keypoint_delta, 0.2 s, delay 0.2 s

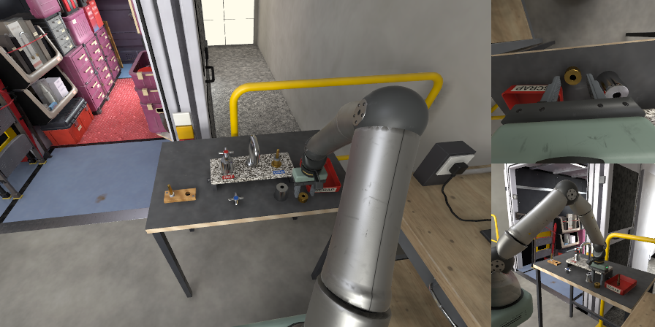R 222 694 556, 0 100 1, -99 0 -13, 50. Base. Head -8 44. Camera 736, 0 70 72, 100 0 0

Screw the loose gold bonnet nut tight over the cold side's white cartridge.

R500517501 B500500500
